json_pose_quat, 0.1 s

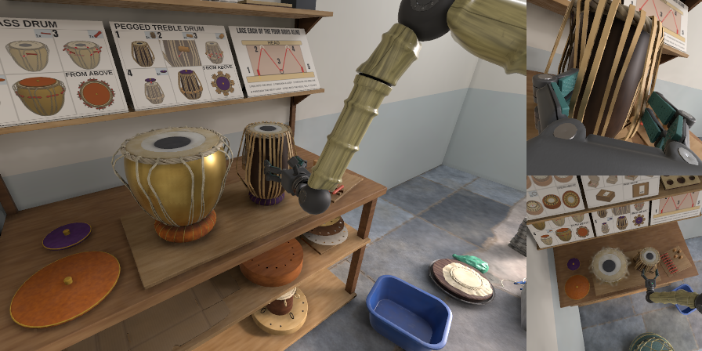R 895 -206 194, 91 -42 0, -42 -91 0, 103. Base. Camera 347 424 581, 63 -62 -46, -70 -72 1
{"arm": {"position": [0.895, -0.206, 0.194], "rotation": [0.152, 0.691, -0.153, 0.690], "gripper": 0.103}, "base": [0.000, 0.000, 0.000]}

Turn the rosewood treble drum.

{"arm": {"position": [0.894, -0.221, 0.193], "rotation": [0.099, 0.702, -0.094, 0.699], "gripper": 0.085}}
